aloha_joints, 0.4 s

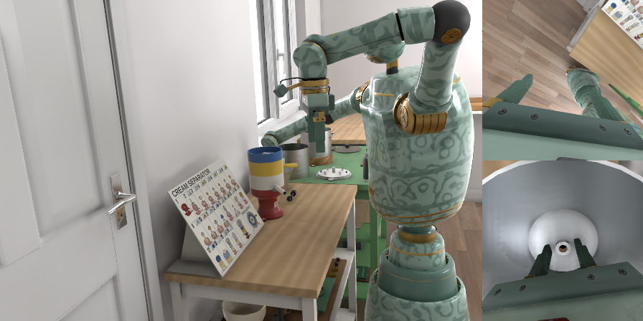R joints 58 65 -70 55 -115 78 75, 454 -598 26, 0 1 -100, 94 -34 0, 44. L joints 8 138 5 111 164 -91 45, 390 380 424, 0 0 -100, 0 -100 0, 110. Torso joints 288. Base. Camera 554 1473 662, 2 -97 -24, -100 0 -8
[0.145, 2.410, 0.082, 1.938, 2.856, -1.590, 0.784, 1.00, 1.021, 1.139, -1.222, 0.957, -2.003, 1.362, 1.310, 0.40, 0.288, 0.000, 0.000, 0.000]

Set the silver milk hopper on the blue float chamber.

[0.145, 2.410, 0.082, 1.938, 2.856, -1.590, 0.784, 1.00, 1.023, 1.138, -1.222, 0.954, -2.004, 1.364, 1.309, 0.00, 0.287, 0.000, 0.000, 0.000]
